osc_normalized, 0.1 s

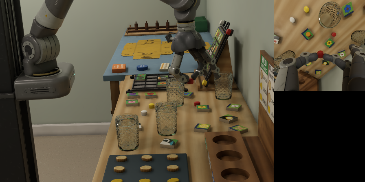R 606 -261 127, 4 3 -100, 84 54 5, 14, tips 0 -16 158, 30 102 173, 0 21 160, -30 101 173. Base. Camera 408 -1765 563, 1 96 -30, 100 -3 -6

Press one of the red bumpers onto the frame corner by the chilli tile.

[-0.054, 0.140, 0.018, -0.001, 0.001, -0.018, 1.00, 0.000, 0.000, 0.000, 0.000, -0.012, 0.005, 0.000, -0.006, 0.000, 0.000, -0.012, 0.008, 0.000, 0.000, 0.000]
